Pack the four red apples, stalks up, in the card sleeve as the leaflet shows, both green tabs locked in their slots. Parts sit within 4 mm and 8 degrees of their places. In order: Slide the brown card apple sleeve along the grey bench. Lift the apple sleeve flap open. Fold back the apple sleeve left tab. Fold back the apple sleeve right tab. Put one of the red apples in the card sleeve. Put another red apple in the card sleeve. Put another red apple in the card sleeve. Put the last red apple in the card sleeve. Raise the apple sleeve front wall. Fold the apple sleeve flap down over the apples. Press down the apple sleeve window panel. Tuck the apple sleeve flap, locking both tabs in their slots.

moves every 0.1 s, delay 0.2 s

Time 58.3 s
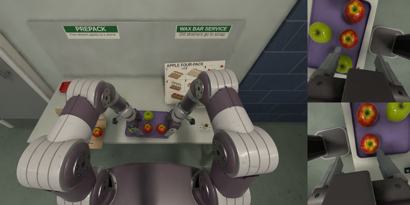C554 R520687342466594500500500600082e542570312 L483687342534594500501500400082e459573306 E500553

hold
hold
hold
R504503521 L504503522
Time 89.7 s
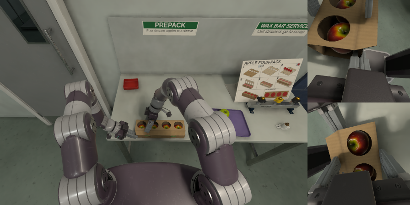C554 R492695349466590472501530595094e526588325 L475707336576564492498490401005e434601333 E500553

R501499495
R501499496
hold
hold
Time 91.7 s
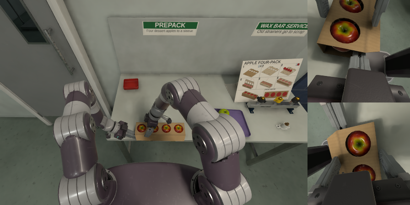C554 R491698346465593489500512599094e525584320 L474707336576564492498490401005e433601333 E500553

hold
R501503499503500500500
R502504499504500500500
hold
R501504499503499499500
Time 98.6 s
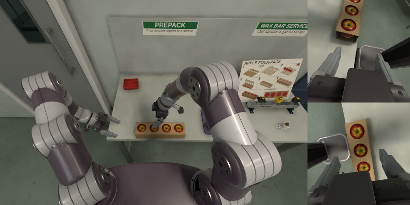C554 R503667347466594500500500600094e536559305 L451683336577564492498490401080e419581322 E500553

hold
hold
hold
hold
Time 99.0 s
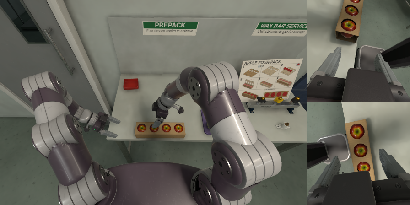C554 R503667347466594500500500600094e536559305 L451683336576564492498490401080e419581322 E500553

done
